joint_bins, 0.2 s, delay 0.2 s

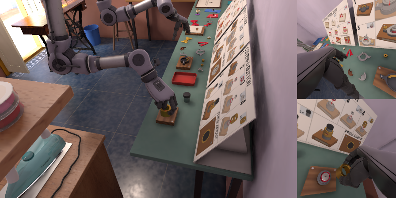R joints -15 8 107 -20 -66 50, 382 -377 97, 0 0 -100, 74 -67 0, 37, tips 15 20 124, 23 71 126, 5 72 125, -12 42 56, -28 40 51. L joints 3 -2 106 155 80 -142, 487 212 133, 0 0 -100, -77 -64 0, 96, tips 15 12 123, 26 -105 124, 5 -106 125, -16 -106 122, -40 -102 103. Torso joints 644. Base. Camera 390 -1017 696, -9 76 -65, 99 3 -10

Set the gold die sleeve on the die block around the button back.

133 114 125 110 121 135 58 128 128 128 128 128 128 128 128 128 128 128 128 128 128 128 128 128 128 128 128 128 255 128 128 128 128 128 128 128 128 128 128 128 128 128 128 128 128 128 128 128
